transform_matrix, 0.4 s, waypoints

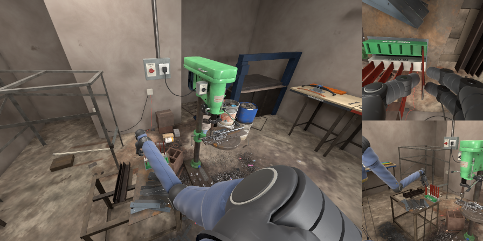R 962 -455 206, 24 -12 -96, 44 90 0, 10, tips 0 -17 176, 15 16 177, -15 15 178. Base. Head -45 32. Camera 121 -69 1084, 60 -60 -53, -71 -71 0
matrix: -0.862 0.445 0.244 0.962 0.429 0.896 -0.118 -0.455 -0.271 0.003 -0.963 0.206; gripper: 0.010; thumb: 0.000 -0.017 0.176; index: 0.015 0.016 0.177; middle: -0.015 0.015 0.178
base: 0.000 0.000 0.000
head: -0.786 0.558

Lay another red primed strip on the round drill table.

matrix: -0.863 0.461 0.205 0.968 0.431 0.885 -0.176 -0.463 -0.263 -0.063 -0.963 0.255; gripper: 0.013; thumb: 0.000 -0.019 0.177; index: 0.015 0.017 0.178; middle: -0.015 0.016 0.178
head: -0.784 0.557
